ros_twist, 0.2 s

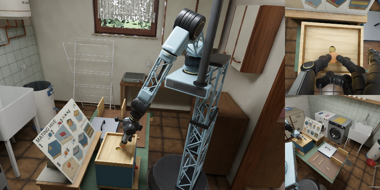R 215 637 275, 32 14 -94, 50 -87 4, 13, tips 0 -15 179, 30 109 168, 0 22 180, -30 -25 119. Camera -323 1296 1012, 48 -76 -45, -83 -56 6

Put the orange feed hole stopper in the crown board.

twist: {linear: {x: 0.013, y: 0.009, z: -0.013}, angular: {x: 0.00, y: 0.00, z: 0.00}}
gripper: {position: 0.000}
thumb: {thumb_x: 0.000, thumb_y: 0.000, thumb_z: 0.000}
index: {index_x: 0.000, index_y: 0.000, index_z: 0.000}
middle: {middle_x: 0.000, middle_y: 0.000, middle_z: 0.000}
ring: {ring_x: 0.000, ring_y: 0.000, ring_z: 0.000}
